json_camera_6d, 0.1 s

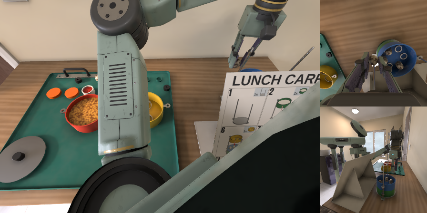R 259 -153 459, -1 58 82, 98 16 -10, 23. Base. Head -33 55. Camera 436, 0 -57 -82
{"arm": {"position": [0.259, -0.153, 0.459], "rotation": [0.183, -0.801, 0.570, 0.983, 0.155, -0.098], "gripper": 0.023}, "base": [0.000, 0.000, 0.000], "head": [-0.576, 0.958]}

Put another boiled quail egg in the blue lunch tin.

{"arm": {"position": [0.310, -0.144, 0.460], "rotation": [0.189, -0.804, 0.563, 0.982, 0.154, -0.109], "gripper": 0.022}, "base": [0.000, 0.000, 0.000], "head": [-0.576, 0.958]}
